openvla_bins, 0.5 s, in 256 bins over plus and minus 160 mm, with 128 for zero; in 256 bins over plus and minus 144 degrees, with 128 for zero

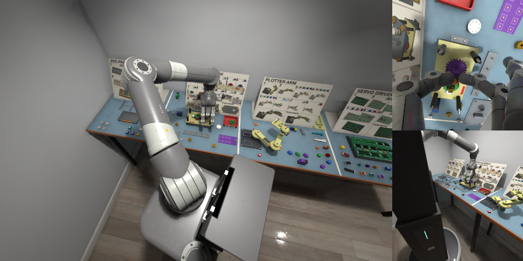R 73 -119 1001, 0 60 80, -1 80 -60, 6, tips 0 -17 158, 30 95 176, 0 12 161, -30 95 177. Base. Head -64 56. Camera 874, 0 -56 -83

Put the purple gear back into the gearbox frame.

128 129 130 128 127 126 7 128 125 129 128 128 128 128 133 131 128 128 128 128 128 128 128 128
